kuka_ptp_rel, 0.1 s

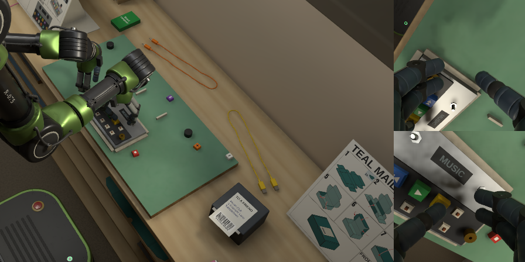R joints -15 3 84 30 -104 63, 431 -83 72, 8 -8 -99, 71 -70 11, 30, tips 0 -23 144, 12 24 147, -12 24 147. L joints -35 -7 97 -38 -78 -107, 412 66 93, 0 1 -100, 83 56 0, 33, tips 0 26 146, 12 -24 147, -12 -24 147. Torso joints 805. Base. Camera -6 -851 1215, 42 42 -80, 80 -60 10

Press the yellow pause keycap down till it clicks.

R: PTP_REL {A1 -0.01, A2 -0.17, A3 1.25, A4 0.12, A5 -0.91, A6 0.54}
R: GRIP(34.3)
L: PTP_REL {A1 -0.04, A2 -0.07, A3 0.11, A4 -0.02, A5 -0.03, A6 0.02}
L: GRIP(33.4)
